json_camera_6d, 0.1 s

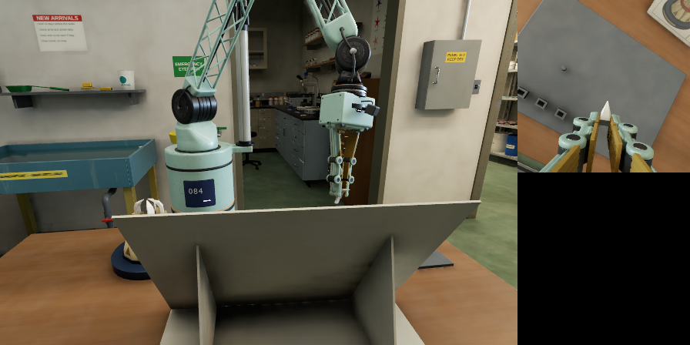R 217 40 763, -7 99 8, -87 -2 -50, 13. Camera 399, -2 -96 -29
{"arm": {"position": [0.217, 0.040, 0.763], "rotation": [0.493, 0.106, -0.864, -0.867, -0.023, -0.497], "gripper": 0.013}}

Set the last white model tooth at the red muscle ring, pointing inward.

{"arm": {"position": [0.171, 0.037, 0.748], "rotation": [0.658, 0.183, -0.730, -0.742, -0.004, -0.670], "gripper": 0.000}}
